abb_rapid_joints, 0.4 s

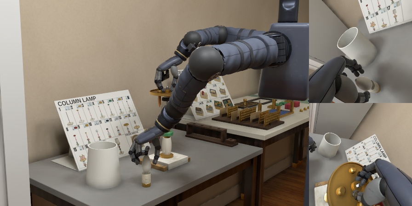R joints 97 9 -93 101 62 -71 68, 487 121 317, 0 0 -100, 85 52 0, 19, tips 15 27 124, 24 61 125, 6 60 125, -11 43 56, -22 42 50. L joints 83 76 -123 120 21 -55 100, 442 375 96, 0 0 -100, -92 -38 0, 45, tips 15 -17 124, 24 -77 126, 6 -77 125, -10 -41 66, -22 -39 60. Torso joints 728. Base. Camera -209 1562 560, 45 -87 -19, -89 -46 0
T_ROB_R: MoveAbsJ [96.7,9.0,-92.7,101.5,62.3,-70.5,67.6], vmax, fine, tool0;
T_ROB_R: g_MoveTo 18.7;
T_ROB_R: Set_thumb [15.2,26.8,124.3];
T_ROB_R: Set_index [23.8,61.1,125.3];
T_ROB_R: Set_middle [6.2,60.0,125.3];
T_ROB_R: Set_ring [-10.5,42.9,55.9];
T_ROB_R: Set_little [-22.0,41.9,50.5];
T_ROB_L: MoveAbsJ [82.8,75.5,-122.9,119.9,20.8,-55.4,100.4], vmax, fine, tool0;
T_ROB_L: g_MoveTo 45.1;
T_ROB_L: Set_thumb [15.0,-17.1,124.5];
T_ROB_L: Set_index [23.6,-77.1,125.6];
T_ROB_L: Set_middle [5.8,-77.3,125.1];
T_ROB_L: Set_ring [-10.0,-40.6,65.9];
T_ROB_L: Set_little [-21.5,-38.9,59.8];
Set_torso [728.0];
Set_base [0.0,0.0,0.0];

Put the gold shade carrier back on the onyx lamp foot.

T_ROB_R: MoveAbsJ [96.7,9.0,-92.7,101.5,62.1,-70.5,67.7], vmax, fine, tool0;
T_ROB_R: g_MoveTo 4.4;
T_ROB_R: Set_thumb [16.7,38.3,121.8];
T_ROB_R: Set_index [22.4,53.6,123.3];
T_ROB_R: Set_middle [6.5,56.5,123.8];
T_ROB_R: Set_ring [-10.8,43.2,55.9];
T_ROB_R: Set_little [-21.4,41.5,50.8];
T_ROB_L: MoveAbsJ [74.7,70.3,-122.7,113.3,13.1,-52.4,108.6], vmax, fine, tool0;
T_ROB_L: g_MoveTo 29.8;
T_ROB_L: Set_thumb [15.1,-25.9,123.5];
T_ROB_L: Set_index [23.6,-69.4,125.1];
T_ROB_L: Set_middle [6.3,-71.4,124.5];
T_ROB_L: Set_ring [-10.0,-40.4,65.1];
T_ROB_L: Set_little [-21.4,-38.9,58.9];
